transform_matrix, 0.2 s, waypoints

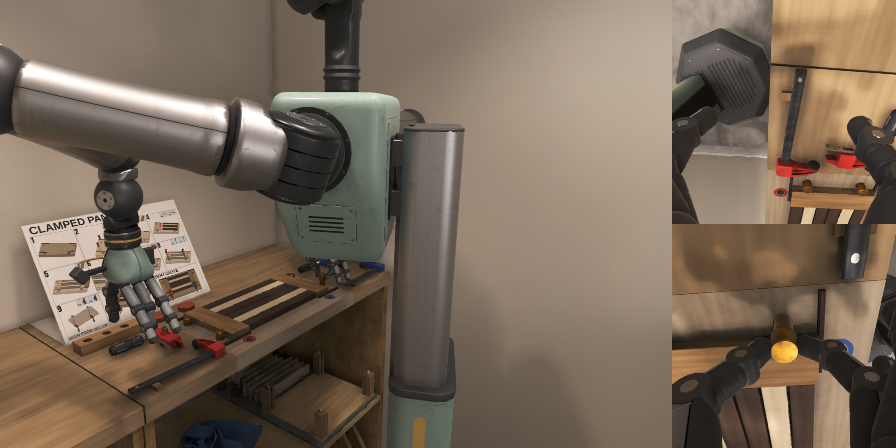R 202 -486 911, -1 0 -100, -92 40 1, 15, tips 0 -17 144, 23 77 145, 0 16 146, -23 78 144. L 407 150 1023, 0 1 -100, 91 -41 0, 99, tips 0 59 145, 23 -102 129, 0 -58 146, -23 -102 129. Base. Camera -119 852 1413, 20 -95 -24, -98 -21 1
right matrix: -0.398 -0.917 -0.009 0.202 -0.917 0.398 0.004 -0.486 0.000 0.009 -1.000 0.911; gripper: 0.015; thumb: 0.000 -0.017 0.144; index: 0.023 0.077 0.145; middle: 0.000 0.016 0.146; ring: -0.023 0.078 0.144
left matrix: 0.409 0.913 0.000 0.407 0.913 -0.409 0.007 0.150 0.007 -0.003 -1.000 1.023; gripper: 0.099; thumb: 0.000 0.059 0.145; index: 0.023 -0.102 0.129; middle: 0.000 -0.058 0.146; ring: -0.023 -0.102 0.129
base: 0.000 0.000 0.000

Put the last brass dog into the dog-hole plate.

right matrix: -0.398 -0.917 -0.009 0.203 -0.917 0.398 0.005 -0.486 -0.001 0.011 -1.000 0.894; gripper: 0.000; thumb: 0.000 0.007 0.132; middle: 0.000 -0.019 0.126; ring: -0.023 0.078 0.145
left gripper: 0.100
